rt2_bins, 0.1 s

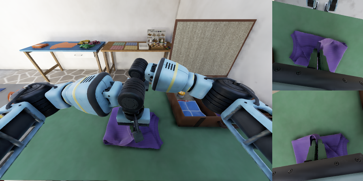R 575 -8 995, 30 1 -95, -6 -100 -3, 5. L 350 8 996, -1 -1 -100, 6 100 -1, 5. Base. Head 0 41. Camera 168 0 1378, 75 0 -66, 0 -100 0

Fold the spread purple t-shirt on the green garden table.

0 128 123 123 133 130 129 255 127 124 123 133 128 128 255 128 128 128 128 128
